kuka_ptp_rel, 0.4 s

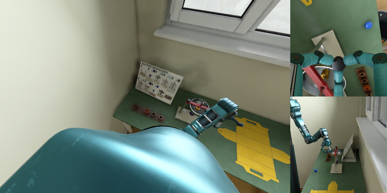R joints 28 27 101 -13 -89 -164, 493 -246 242, 0 0 -100, -67 74 0, 22, tips 0 -19 136, 16 9 135, -16 9 136. Torso joints 845. Base. Camera 90 34 875, 46 26 -85, 50 -87 0

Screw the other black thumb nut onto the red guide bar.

PTP_REL {A1 -2.68, A2 10.80, A3 -14.84, A4 0.30, A5 4.29, A6 0.50}
GRIP(6.6)
